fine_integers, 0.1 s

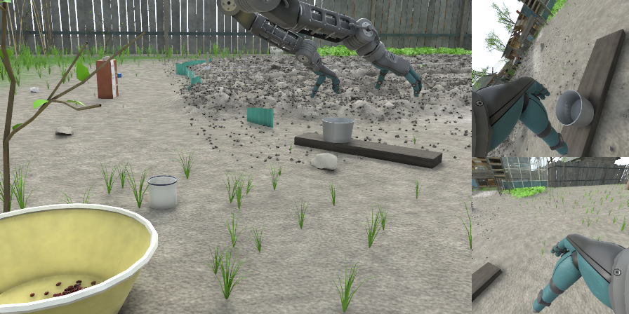R 342 -147 348, 29 47 -83, 84 -54 -1, 96, tips 15 -12 123, 21 106 124, 4 106 125, -13 107 122. L 268 392 261, 2 36 -93, -95 -28 -13, 96, tips 15 12 123, 21 -106 124, 4 -106 125, -12 -107 121. Base. Camera -276 -1532 509, 8 96 -26, 100 -8 1
34202,-14686,34776,-24292,-13158,-7234,9600,1493,-1202,12307,2112,10564,12424,394,10633,12533,-1255,10668,12163,26761,39225,26061,-22746,16668,2894,9600,1531,1227,12300,2106,-10587,12397,373,-10616,12517,-1219,-10676,12125,0,0,0

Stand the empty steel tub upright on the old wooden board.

done
